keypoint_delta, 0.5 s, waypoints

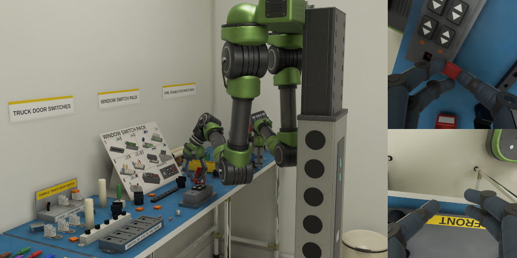R 317 494 2038, 0 100 0, -27 0 -96, 30, tips 0 -24 145, 12 23 147, -12 23 147. L 1 476 1712, 5 100 -3, -99 5 10, 7, tips 0 14 145, 12 -17 147, -12 -3 144. Base. Camera 545, 0 16 99, 100 1 0

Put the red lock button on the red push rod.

R500500500501500505499500496t500500500i500499500m500500500 L533503488511500498497500499t500495499i500509497m500500500 B500500500
